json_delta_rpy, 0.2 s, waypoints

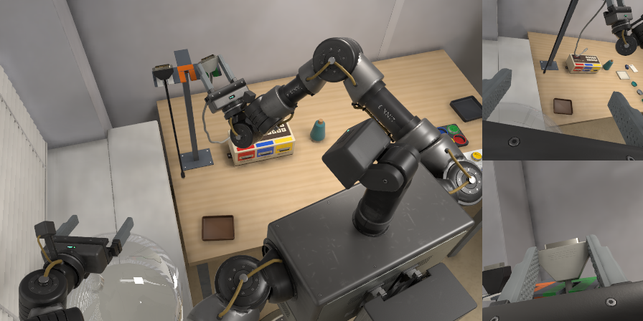R 650 64 1314, 83 11 55, 13 -99 0, 53. L 308 460 1323, 72 -55 -43, -55 -83 14, 110. Base. Camera -200 396 2120, 53 -26 -81, -45 -89 0

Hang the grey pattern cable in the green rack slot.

{"right": {"position": {"x": 7.8, "y": -0.6, "z": -5.1}, "rotation": {"roll": -0.3, "pitch": 0.7, "yaw": -0.1}, "grip": 0.39}, "left": {"position": {"x": 0.2, "y": 0.3, "z": -0.3}}}
